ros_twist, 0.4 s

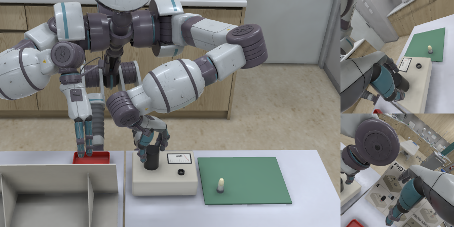R 610 -198 986, 0 0 -100, 100 0 0, 119, tips 21 -14 152, 30 130 154, 6 130 155. L 586 28 870, -1 0 -100, 58 -82 0, 66, tips 21 -15 153, 30 -101 155, 6 -101 154. Camera 1825 -280 1935, -78 23 -58, 25 97 5

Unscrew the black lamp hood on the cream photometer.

right_twist: {linear: {x: 0.000, y: 0.000, z: 0.000}, angular: {x: 0.00, y: 0.00, z: 0.00}}
right_gripper: {position: 0.119}
right_thumb: {thumb_x: 0.000, thumb_y: 0.000, thumb_z: 0.000}
right_index: {index_x: 0.000, index_y: 0.000, index_z: 0.000}
right_middle: {middle_x: 0.000, middle_y: 0.000, middle_z: 0.000}
left_twist: {linear: {x: 0.000, y: -0.001, z: -0.002}, angular: {x: 0.00, y: -0.02, z: 0.00}}
left_gripper: {position: 0.061}
left_thumb: {thumb_x: -0.002, thumb_y: -0.009, thumb_z: 0.000}
left_index: {index_x: 0.000, index_y: 0.008, index_z: 0.000}
left_middle: {middle_x: 0.000, middle_y: 0.009, middle_z: 0.000}
